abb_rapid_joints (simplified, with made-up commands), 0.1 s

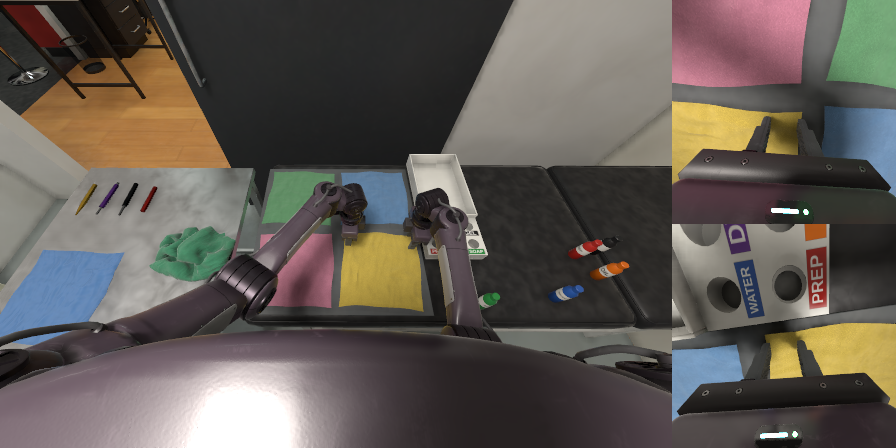R joints 12 2 7 78 -28 -89 -66, 505 -248 28, -1 0 -100, -100 5 1, 37. L joints 34 -10 -31 47 -46 -77 -17, 516 -38 28, 0 1 -100, 100 -6 0, 37. Torso joints 750. Base. Camera 124 -1 748, 52 1 -85, 1 -100 0
T_ROB_R: MoveAbsJ [11.5,1.9,6.9,77.8,-27.6,-89.5,-66.5], v10, fine, tool0;
T_ROB_R: g_MoveTo 37.0;
T_ROB_L: MoveAbsJ [34.4,-9.7,-30.8,46.6,-46.4,-77.2,-16.8], v10, fine, tool0;
T_ROB_L: g_MoveTo 37.0;
Set_torso [750.2];
Set_base [0.0,0.0,0.0];

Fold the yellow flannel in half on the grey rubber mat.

T_ROB_R: MoveAbsJ [11.4,2.4,6.3,76.9,-27.6,-88.0,-66.5], v40, fine, tool0;
T_ROB_L: MoveAbsJ [34.8,-9.6,-31.7,45.3,-45.3,-75.7,-17.3], v60, fine, tool0;
Set_base [-0.2,-0.1,0.0];
